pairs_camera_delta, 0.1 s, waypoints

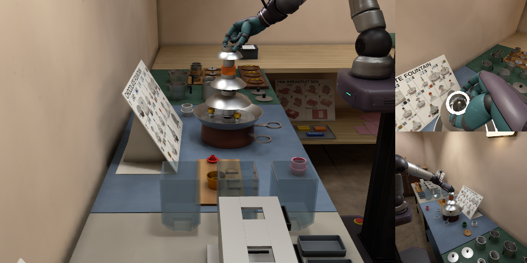R 109 -287 1451, -55 84 0, -50 -33 80, 30, tips 15 15 124, 14 75 125, 7 45 63, -10 42 56, -22 42 51. Base. Camera 642, -1 -92 -39

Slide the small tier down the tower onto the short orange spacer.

position x=+0 y=+14 z=+6 rotation rx=+0.0 ry=+0.1 rz=+0.1 grip=-15 thumb thumb_x=+2 thumb_y=+21 thumb_z=-4 index index_x=+3 index_y=-20 index_z=-5 middle middle_x=+0 middle_y=+0 middle_z=+0 ring ring_x=+0 ring_y=+0 ring_z=+0 little little_x=+1 little_y=+0 little_z=+1 | base forward=+0 left=+0 turn_left=+0.0
